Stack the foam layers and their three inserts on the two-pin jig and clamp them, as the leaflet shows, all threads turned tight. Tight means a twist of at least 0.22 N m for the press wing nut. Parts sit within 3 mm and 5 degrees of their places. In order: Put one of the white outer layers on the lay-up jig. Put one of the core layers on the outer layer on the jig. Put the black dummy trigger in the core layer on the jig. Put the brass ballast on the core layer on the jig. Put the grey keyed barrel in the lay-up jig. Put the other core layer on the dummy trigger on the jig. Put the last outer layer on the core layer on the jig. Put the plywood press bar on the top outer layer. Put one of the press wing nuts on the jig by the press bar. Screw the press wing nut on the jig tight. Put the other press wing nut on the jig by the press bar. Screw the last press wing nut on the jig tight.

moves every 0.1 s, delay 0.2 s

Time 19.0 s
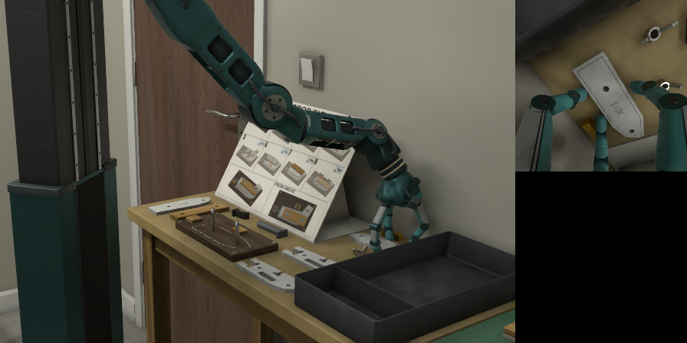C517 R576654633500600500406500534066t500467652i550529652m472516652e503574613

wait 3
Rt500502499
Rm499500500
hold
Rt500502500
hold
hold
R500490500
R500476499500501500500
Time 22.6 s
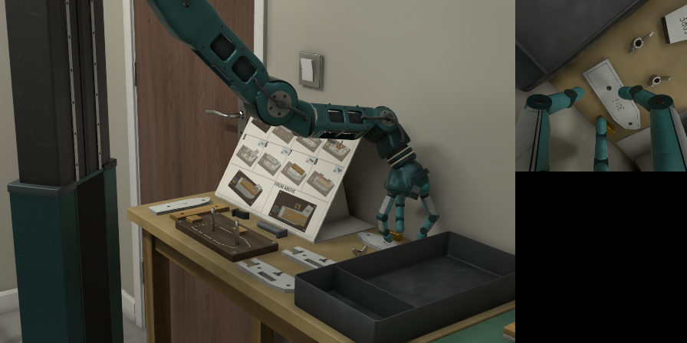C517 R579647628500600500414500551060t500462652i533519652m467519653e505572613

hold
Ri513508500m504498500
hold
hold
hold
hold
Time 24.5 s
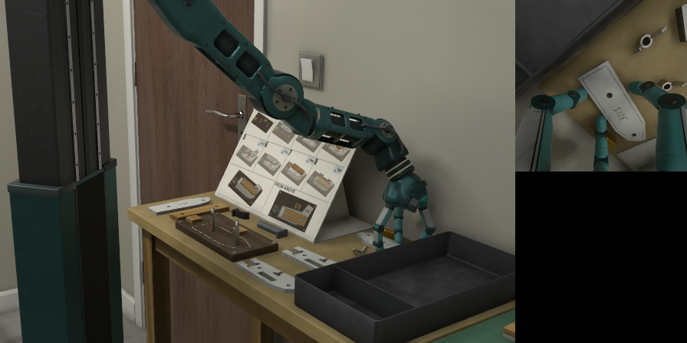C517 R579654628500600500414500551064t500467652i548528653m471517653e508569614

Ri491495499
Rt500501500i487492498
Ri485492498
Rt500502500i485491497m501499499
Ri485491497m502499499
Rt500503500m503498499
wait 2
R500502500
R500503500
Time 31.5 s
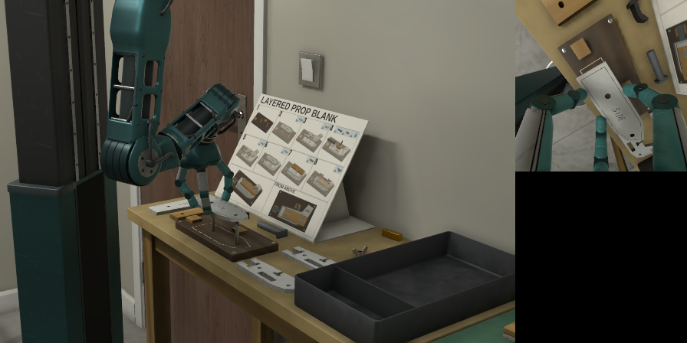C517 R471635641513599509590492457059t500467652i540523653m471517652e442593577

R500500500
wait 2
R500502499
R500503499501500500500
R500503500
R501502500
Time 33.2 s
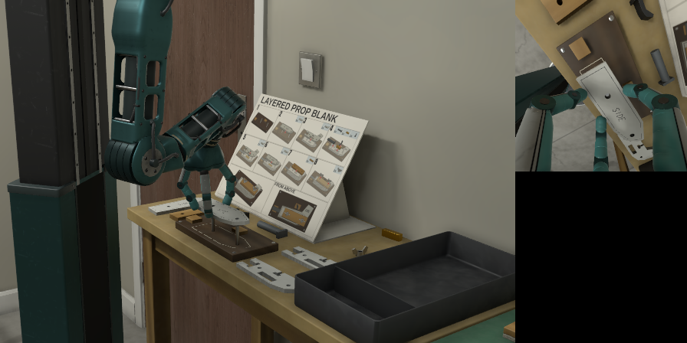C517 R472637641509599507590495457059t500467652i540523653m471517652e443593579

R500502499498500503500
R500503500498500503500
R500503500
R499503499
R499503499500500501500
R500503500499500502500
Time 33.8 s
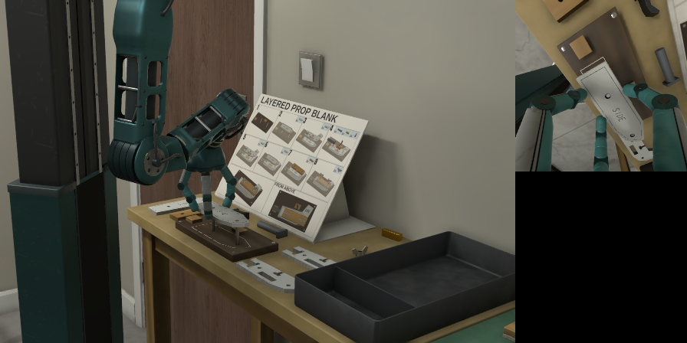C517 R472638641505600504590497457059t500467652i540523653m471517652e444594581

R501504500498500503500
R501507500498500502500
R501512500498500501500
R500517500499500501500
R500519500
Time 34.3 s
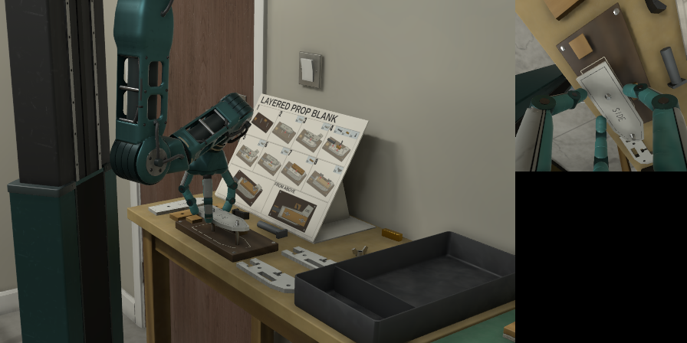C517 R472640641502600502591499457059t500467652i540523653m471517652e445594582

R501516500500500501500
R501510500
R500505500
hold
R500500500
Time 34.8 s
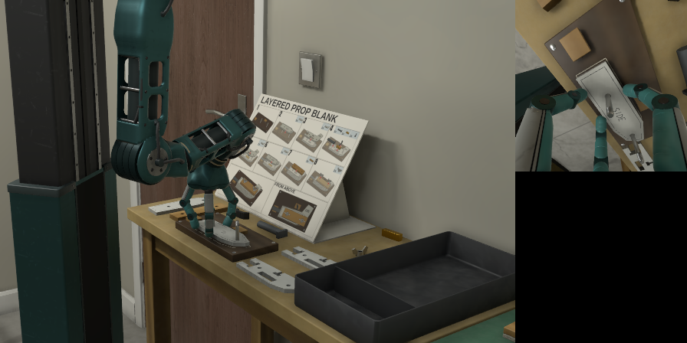C517 R472649641500600501591500458059t500467652i540523653m471517652e445594583

hold
Rt500501500i497498499m501500500
Rt500501500i499499500
R500499500t500499500i501500500m499500500
R500497500t500499500m499501500
R500495500t500498500i501500500m498501500
R500487500t500497500i501501500m497502500
R501477500501501500500t500490500i505503500m492505500
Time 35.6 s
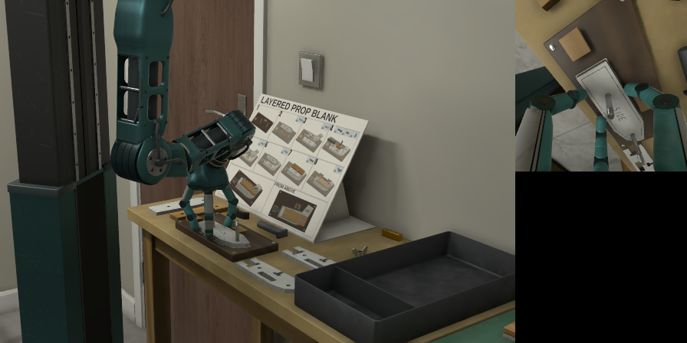C517 R472649641500600501591500458062t500466653i542524653m470517653e445594583

R504465499508504497500t500485500i509505500m488507500
R510459496516505493500t500482500i513508499m485509500
R522469493521499486500i509505499m488507500
R535484491522491479500i504502499
R538494491515483473500i499500500
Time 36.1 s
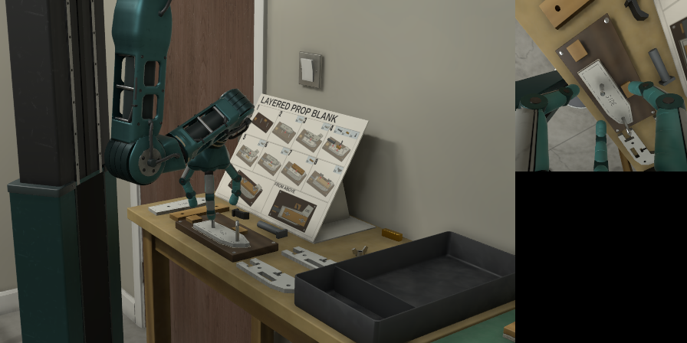C517 R475634641506599513589501454086t500451653i550529653m459524653e441593580

R535499493506479470500i497498500
R531501495497476471500i496498500
R527501494491475473500i496498500
R523501495488474475500i497498500
R520501495486474476500
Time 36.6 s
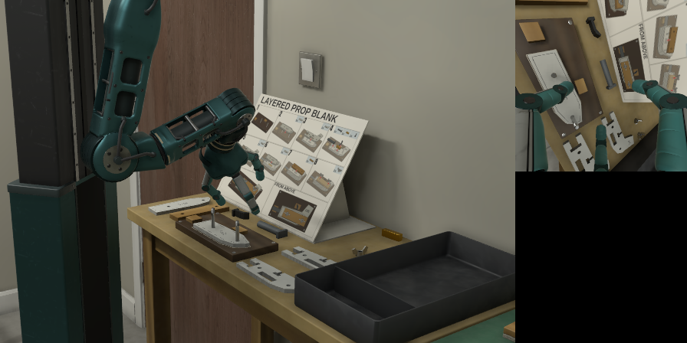C517 R494629637539582541592466482097t500444653i552530653m452528653e432592579

R519500496484475477500
R519500496482475479500
R519500497480474482500
R519500497478474484500
R520500496477473485500
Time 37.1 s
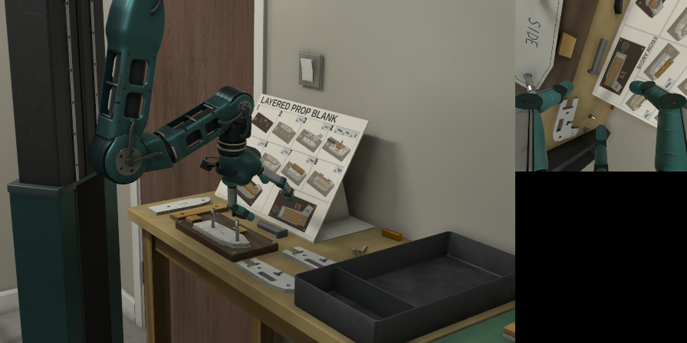C517 R506629635552574543564433537095t500444653i549528653m452528653e436592578

R521500496477473487500
R522499496476474490500
R525499495474474494500
R529499495472476500500
R533499494471477505500
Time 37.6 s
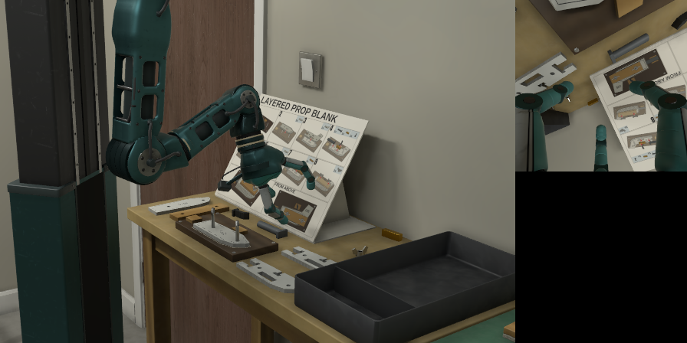C517 R517629632550578538515449585095t500444653i549528653m452528653e444594583

R538500493473478512500
R542500490475480518500
R545499487480481523500
R545499484486480524500
R536499478492474515500
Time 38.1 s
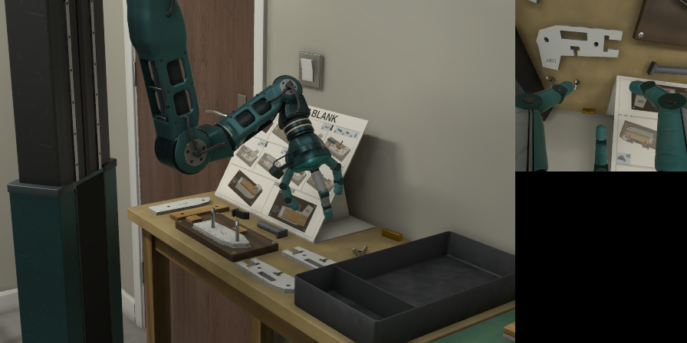C517 R535630628524596511476495597095t500444653i549528653m452528653e467593601

R522499473497466504500
R495502474500463499500
R471506479500463498500
R463518486500465499500
R468530491500470499500
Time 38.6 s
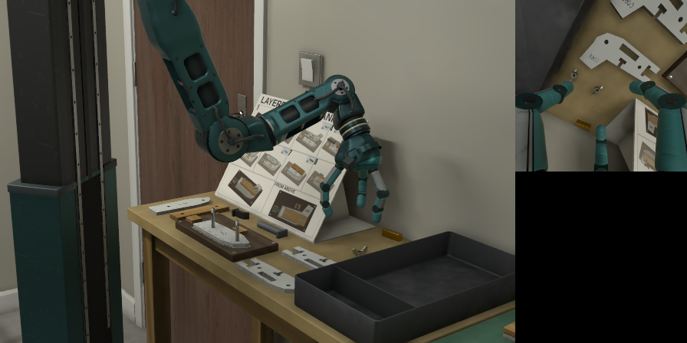C517 R549630616499600500430499571095t500444653i549528653m452528653e479589602

R480534496501482500500
R491531499501492500500
R498522500
R499512500
hold
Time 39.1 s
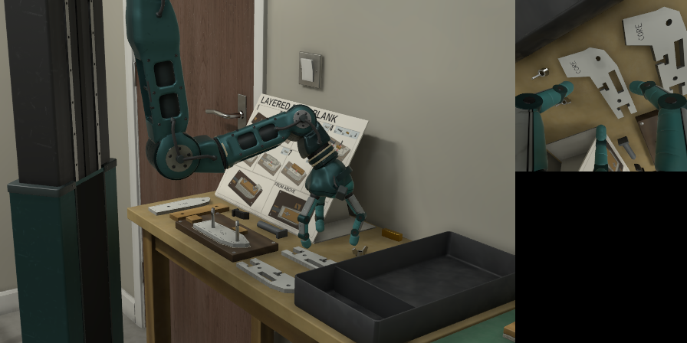C517 R536644611499600500406500534095t500444653i549528653m452528653e458594593

hold
R500500500
hold
Rt500509500i504502500m508495500
Rt500519500m513493500
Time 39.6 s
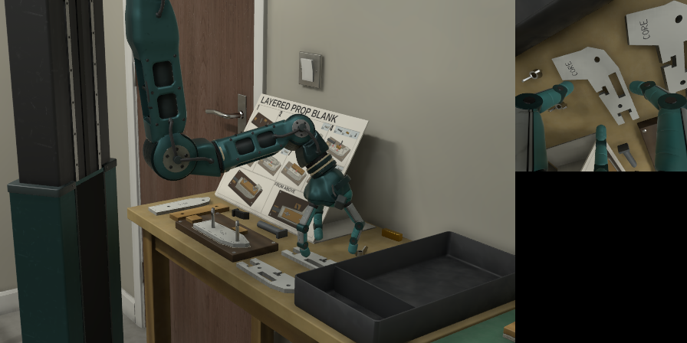C517 R535647611500600500406500534095t500444653i549528653m452528653e458594593

Rt500519500m513493500
Rt500518500m511493500
Rm511494500
Rm510494500
hold
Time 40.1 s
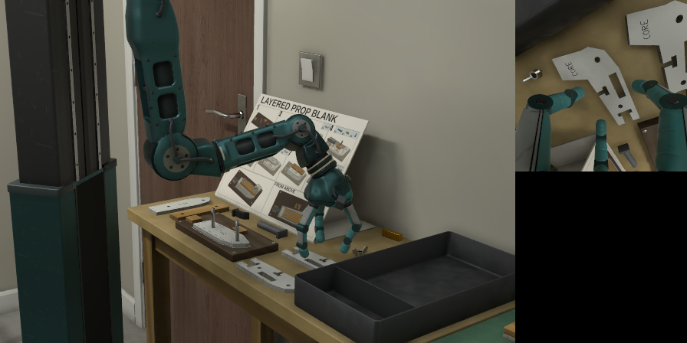C517 R535647611500600500406500534075t500464653i552530653m464521653e458594593

hold
hold
hold
R500507500
R499514500500499500500
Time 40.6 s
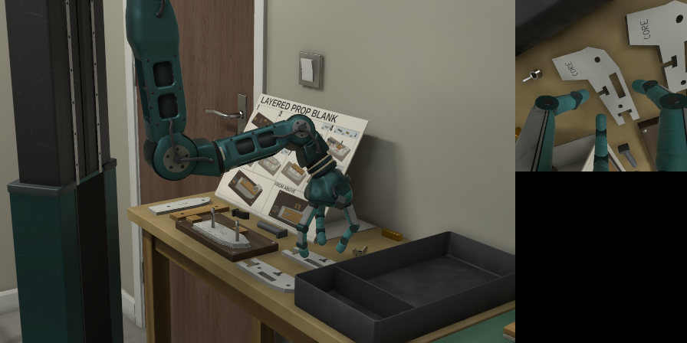C517 R535647611500600500406500534063t500470653i553530653m474515653e458594593

R499514500
R499511500
R500508500
R500505500
R500502500
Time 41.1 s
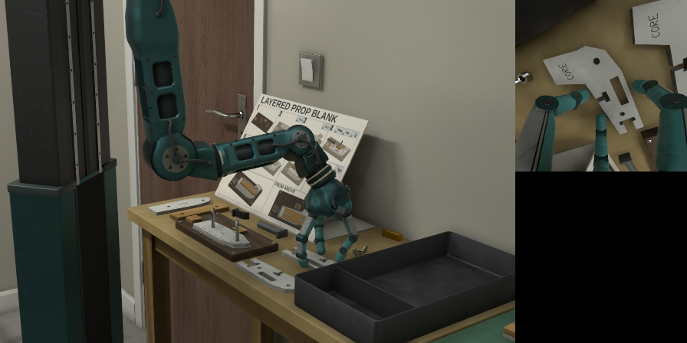C517 R535653611500600500406500533063t500470653i553530653m474515653e457594592

R500501500
Rm501500500
Rt500501499m501499499
Ri491495500
Ri488493500
Ri484491499
Ri484491498
Rt500499501i484491498m499501501
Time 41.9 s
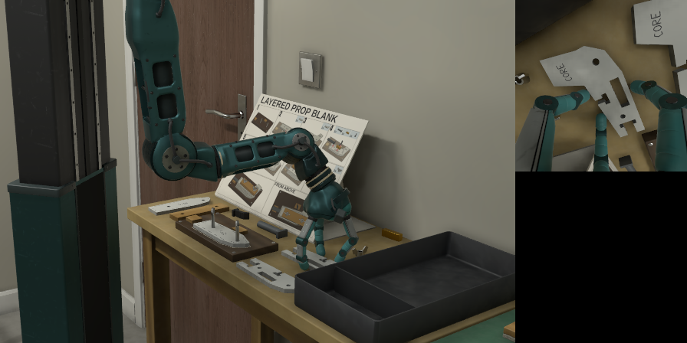C517 R535654611500600500406500533058t500471652i548528653m476514652e457594592

hold
Rt500500501i485491498m499501502
Ri485491498m500500502
Rt500501500
Rt500502500m501500501
hold
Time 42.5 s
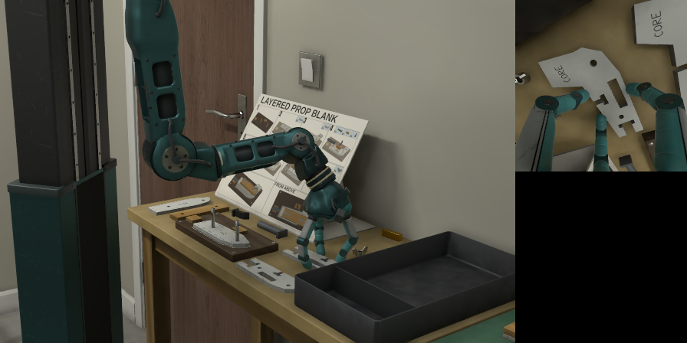C517 R535654611500600500406500533057t500470653i544525652m474515653e457594592

hold
R500503500
R500504500500500501500
R500505500
Rt500500499i495497500m500500499
R500505500t500500498i491495499m500500497
Rt500501497i487493499m499501497
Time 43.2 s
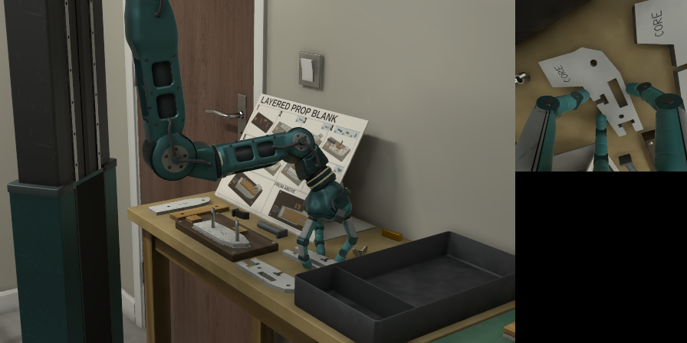C517 R535654611500600501406499533056t500471653i544525653m475515654e458594592

R500503500i485492499
R500501500t500501499i485492498m500500499
R500499500500500499500t500502501i485491498m501499501
R500495500
R500487500
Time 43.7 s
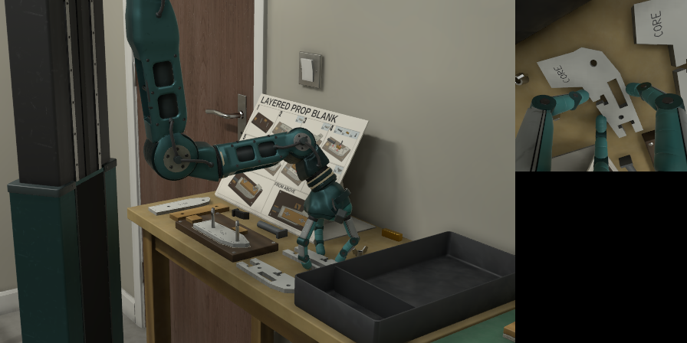C517 R535654611499600500406499533057t500470651i544525652m473515651e458594593

R499478500
R497466502
R492457504501500499500
R483458508
R473464514501501499500
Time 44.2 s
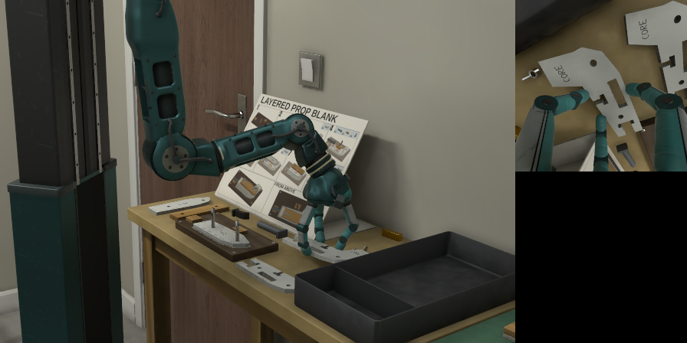C517 R535644611500600500406500533057t500470653i544525652m473515652e457594592

R464477519502501498500
R457490522502501498500t500501500i500500501m503498500
R454497524502501498500t500499500m501499500
R455500523503501497500
R472501514i504502500
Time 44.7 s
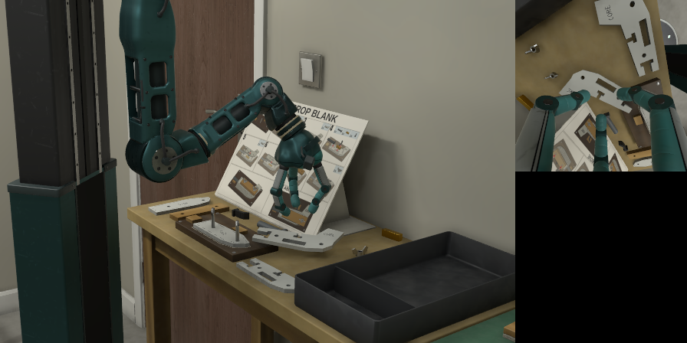C517 R519628620504600503406503534046t500472652i532518651m475515652e449595588

R491501505
hold
hold
R500501500
hold
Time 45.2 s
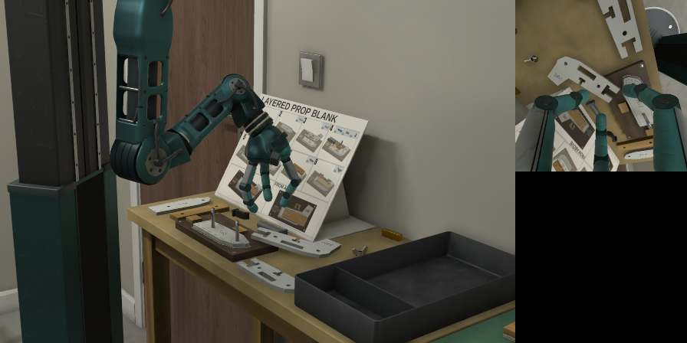C517 R507628626507600505407505535053t500471652i540523653m475514652e445594582

R500498500500499500500t500491500i493496500m492505500
R503494501501497501500t500486500i498499500m487507500
R506492501501494502500t500486500i500500499m487508500
R511494502501489503500i503501500
R515496504502485504500
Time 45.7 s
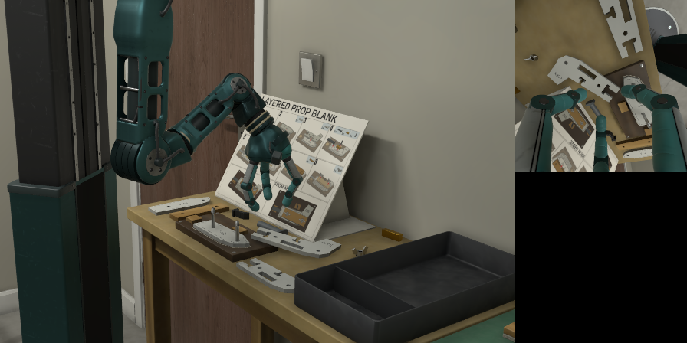C517 R507627626506600506406504533059t500463652i536521653m470518652e446594583

R516498504503483504500
R516500503502482504500
R516504503502482505500
R516511504502483505500
R514524504501485505500
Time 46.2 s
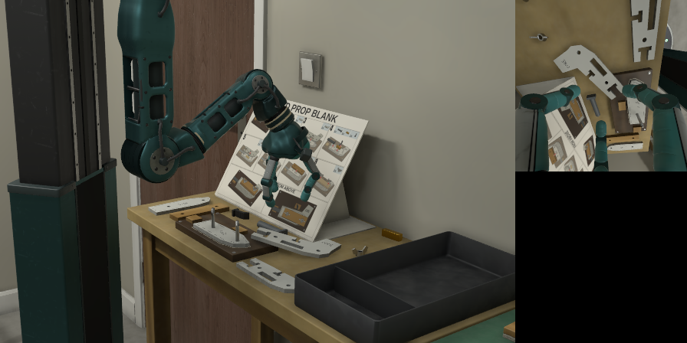C517 R514626628497599510400496506073t500455652i539523653m461522652e450595589

R512533503500487504500
R508534501500492502500
R503529500501497500500
R499519500
R499509500
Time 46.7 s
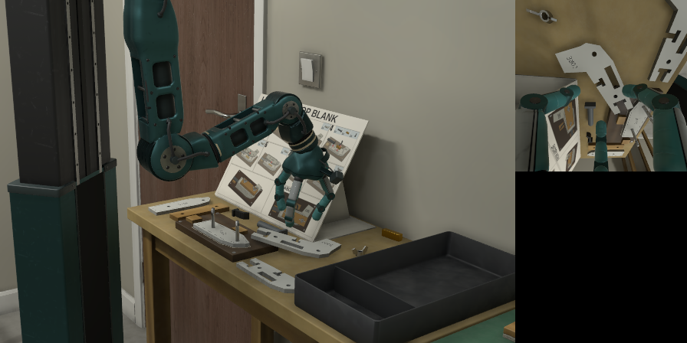C517 R521639630485599509403487480073t500455652i539523653m461522652e455595592

R500503500
R500501500500500500500
hold
hold
Rt500512500i512507500m510494500
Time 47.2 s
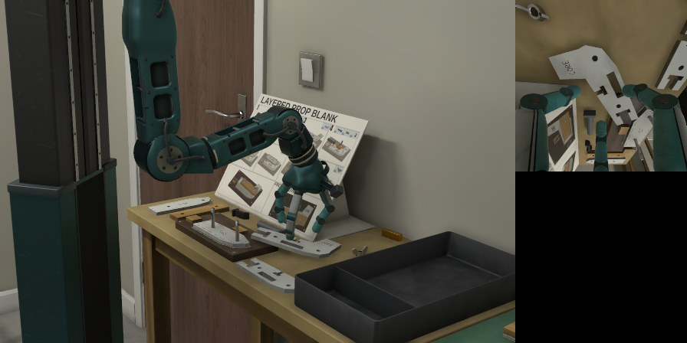C517 R521644630486599509403488480073t500455652i539523653m461522652e454595591

hold
hold
Rt500503500
hold
hold
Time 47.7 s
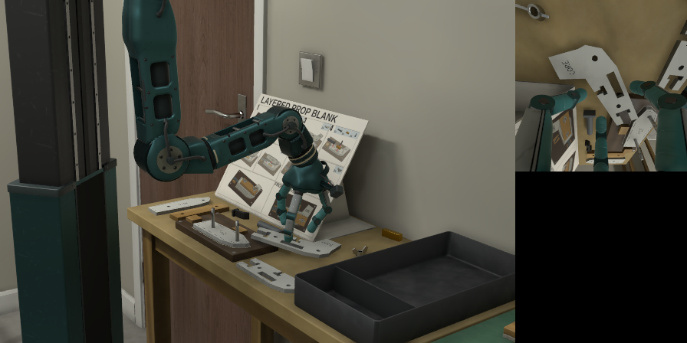C517 R521644630486599509403488480067t500467652i550529653m470517652e454595591

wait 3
R499507500
R498514501
R497514501
R498510501
R499508501501500500500
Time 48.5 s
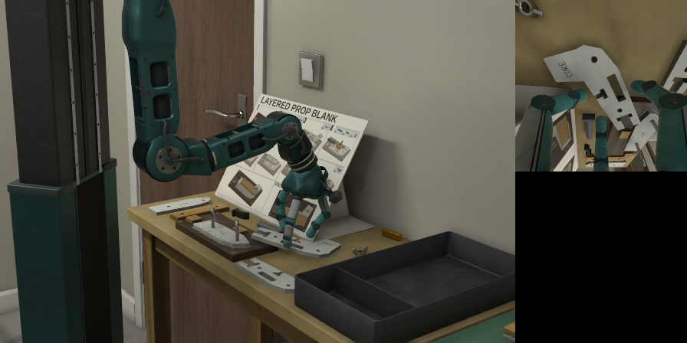C517 R520648630486599509403488480067t500467652i551529653m471517652e453595591

R499506501
hold
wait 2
Ri488493500
hold
hold
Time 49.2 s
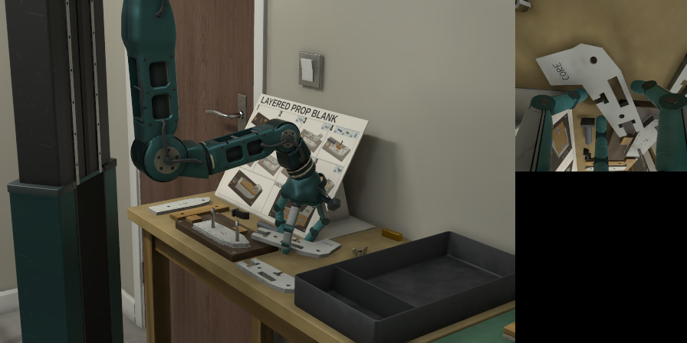C517 R520651631486598510403488479067t500467652i551529653m471517652e453595591

Ri491495499
Ri487493498
Ri485491498m502499501
Rt500502500i485491497
Ri485491497m504498500
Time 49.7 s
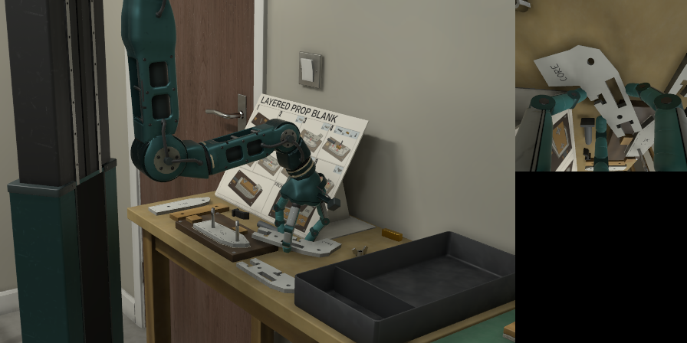C517 R520651631486598510403488479061t500466652i542525653m470517652e453595590

Rt500503500
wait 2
R500490500
R499479500
R498467500
R496459501500502500500
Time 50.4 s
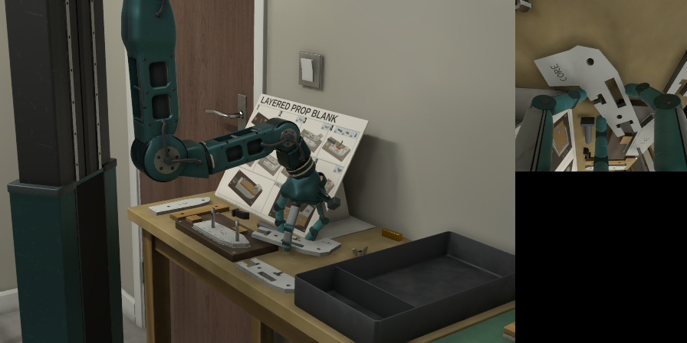C517 R520649631485598510403488479061t500466653i542524653m471517653e453595591

R490456502500505499500
R482460504500508497500
R473476506500511496500
R466492508501514496500
R463499508500516495500
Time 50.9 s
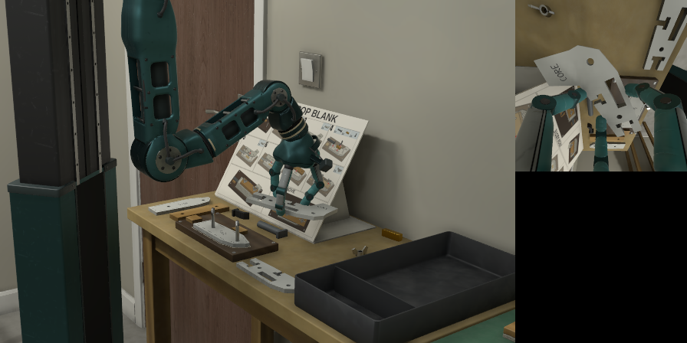C517 R515628631489599511401491486061t500466653i542524653m471517653e452595590

R463500508500516495500
R464500508500516495500
R465501508499516495500
R466504508499515495500
R468507508499514496500
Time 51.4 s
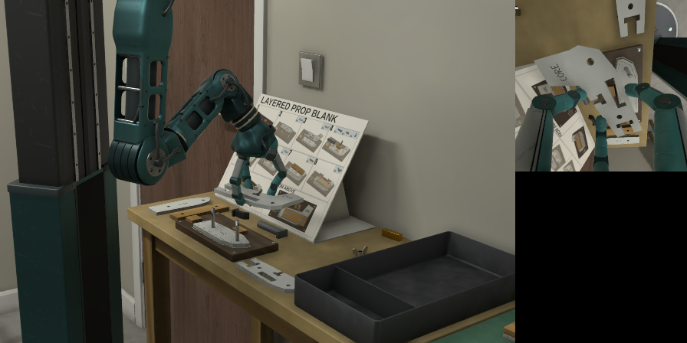C517 R496626636503599513401501515061t500466653i542524653m471517653e445594579

R477514506499510498500
R488520504499505500500
R495517501499502501500
R499509500500501501500
R500503500
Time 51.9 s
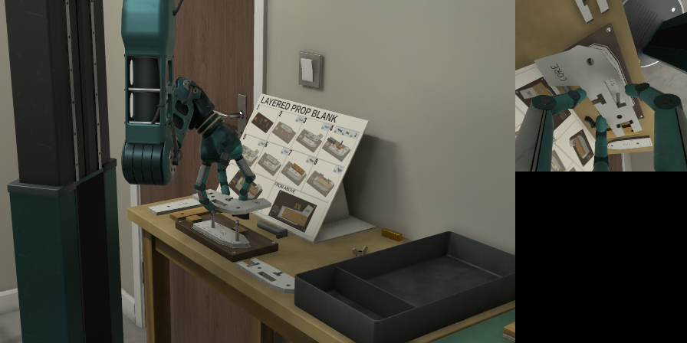C517 R483632639514599509407509536061t500466653i542524653m471517653e450594577

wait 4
R500500500
hold
hold
R499502500502500498500
R499503500503500497500
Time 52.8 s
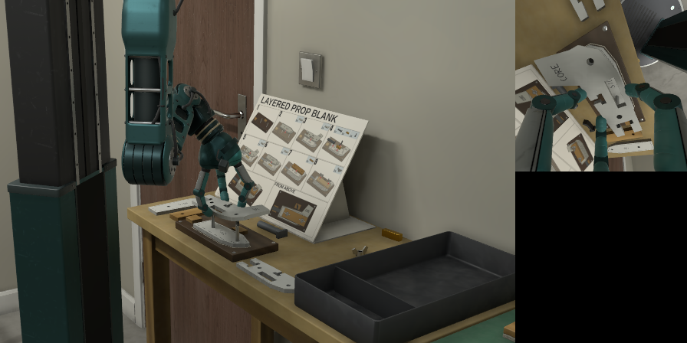C517 R482634639513599509407508537061t500466653i542524653m471517653e450594576

R499503499502500498500
R500502499501500499500
R501502501
R502501502
R502501502499500502500
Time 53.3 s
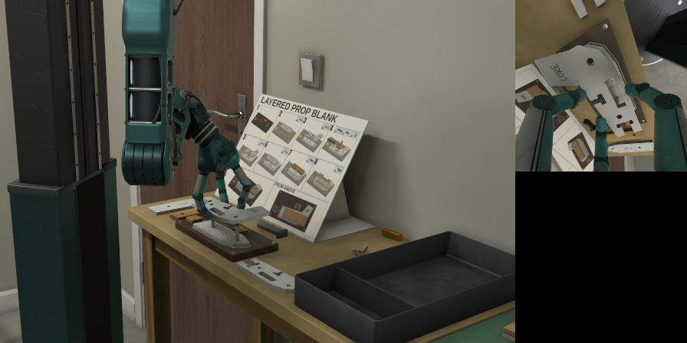C517 R482636639516598512408510537061t500466653i542524653m471517653e450593574

R501501501498500503500
R501501500498500503500
R501501500498500502500
R500501500
hold
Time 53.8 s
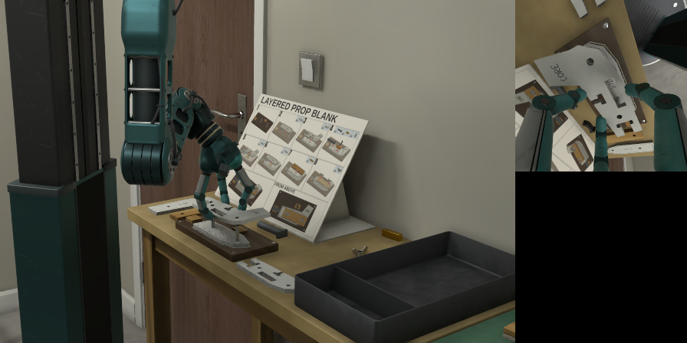C517 R483636639512599510407508537060t500466653i542524653m471517653e450593576

hold
hold
R500501500499500502500
R500503500498500503500
R500504500
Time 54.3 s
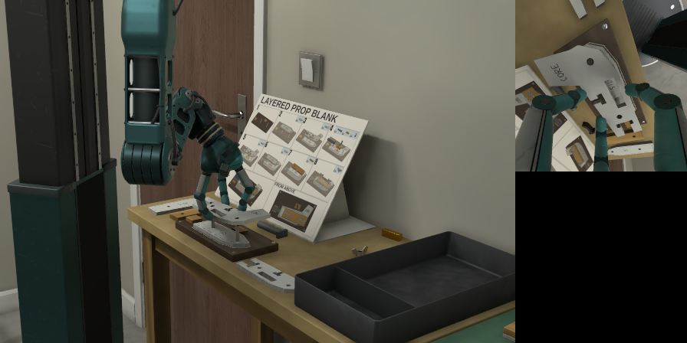C517 R483637639511599509407507537060t500466653i542524653m471517653e450594576

R499504500499500501500
R499503499
R499503499499500501500
R500504500499500502500
R501505500498500503500
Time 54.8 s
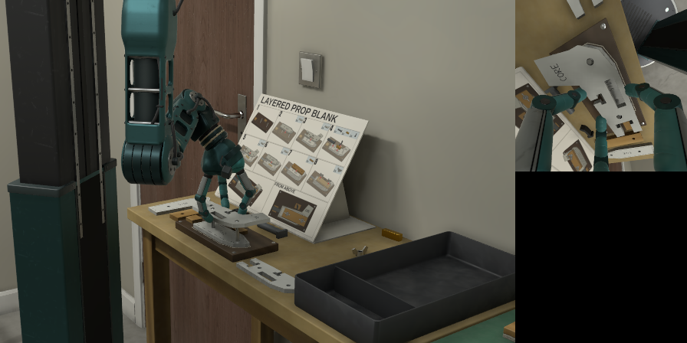C517 R483639639508599507407505537060t500466653i542524653m471517653e450594578

R501510500498500503500
R500516501498500502500
R500518501
R500515500500500501500
R500508500500500501500
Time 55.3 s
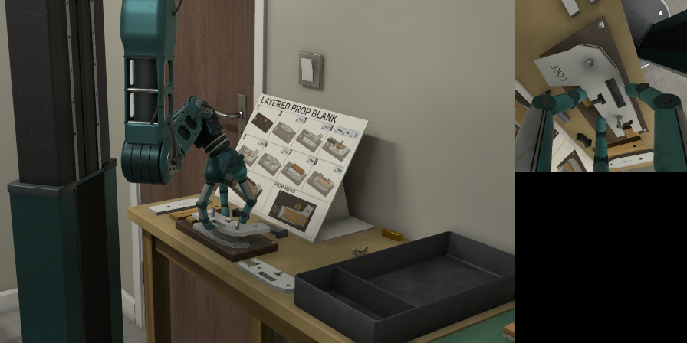C517 R483645640504600504407502537060t500466653i542524653m471517653e449594580

R500502500
R500500500
hold
Rt500501499i497498500m501500499
R500499500t500500499i499499500m500500499
Rt500499500i501500500m499500500
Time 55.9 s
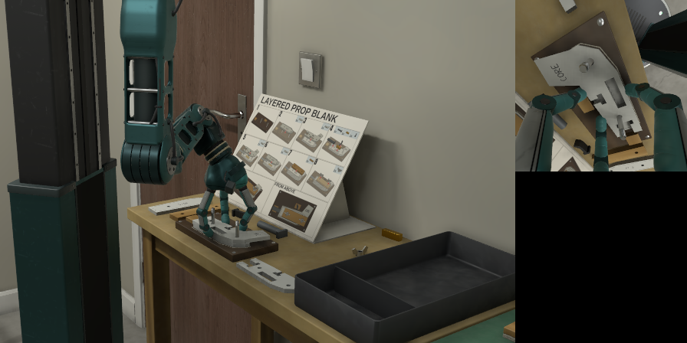C517 R483648640503600504407502536061t500466653i542524653m471517653e449594580

R500498500
R500496500t500498501i501500500m498501501
R500493500t500497500i501501500m497501500
R500490500t500492500i504502500m493504500
R500486500t500486499i509505500m487508499
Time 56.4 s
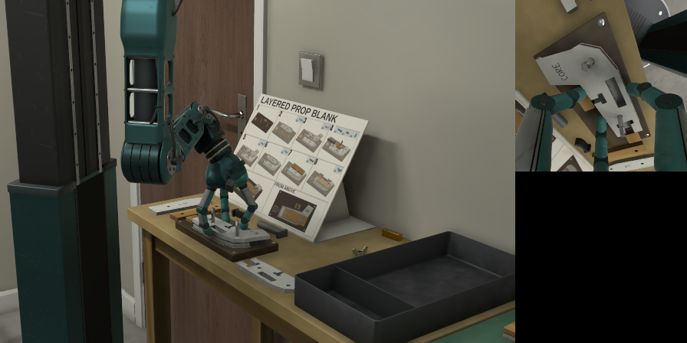C517 R483646640503600504407502536065t500465653i544526653m469518654e449594580

R500485500t500483499i513507500m485509499
R500489500t500484499i513508499m485508499
R500493500i508505500
Rt500495500i503502500
Ri499499500
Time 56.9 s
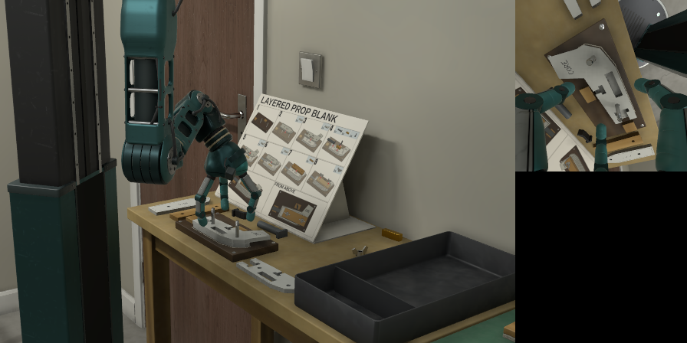C517 R483640640503600504407502536101t500445652i557533653m452527653e450594581

Ri496498500
Ri496497500
R500499500t500502500i499499500m502499500
R500493500t500508500i495497500m507496500
R500487501t500509500i491495500m510494500
R500485504500498500500t500508500i490494500m510494500
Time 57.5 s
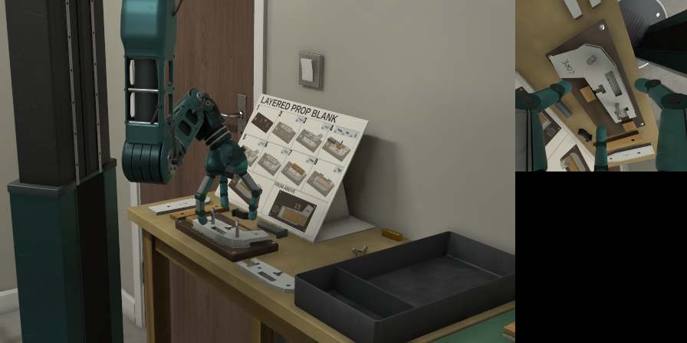C517 R483639640503600504407502536104t500442652i556532653m449529652e450594581

R500486508500497500500i490494500m510494500
R501489512499496500500t500507500i490494500m510494500
R502493515499495500500t500511500i490494500m510494500
R502495516500494500500t500512500i490494500m510494500
R501497516500494501500t500512500i490494500m511494500
